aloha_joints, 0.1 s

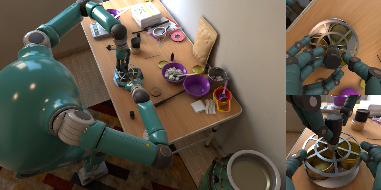R joints 78 62 -63 123 -113 17 -102, 448 50 64, 16 91 -37, 99 -14 9, 104, tips 0 -61 146, 12 60 147, -12 60 147. L joints 114 58 -66 118 -90 95 123, 454 87 107, 0 1 -100, 80 60 1, 36, tips 0 27 146, 12 -26 147, -12 -26 147. Torso joints 230. Base. Camera 163 -665 1030, 25 49 -84, 85 -52 -5
[1.982, 1.006, -1.156, 2.066, -1.568, 1.654, 2.153, 0.28, 0.000, 0.027, 0.146, 0.012, -0.026, 0.147, -0.012, -0.026, 0.147, 1.369, 1.079, -1.104, 2.140, -1.970, 0.297, -1.781, 0.82, 0.000, -0.061, 0.146, 0.012, 0.060, 0.147, -0.012, 0.060, 0.147, 0.230, 0.000, 0.000, 0.000]

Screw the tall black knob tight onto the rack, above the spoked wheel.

[1.982, 1.006, -1.155, 2.065, -1.567, 1.654, 2.149, 0.22, 0.000, 0.022, 0.146, 0.012, -0.022, 0.147, -0.012, -0.021, 0.147, 1.366, 1.077, -1.109, 2.135, -1.976, 0.300, -1.785, 0.82, 0.000, -0.061, 0.146, 0.012, 0.060, 0.147, -0.012, 0.059, 0.147, 0.230, 0.000, 0.000, 0.000]
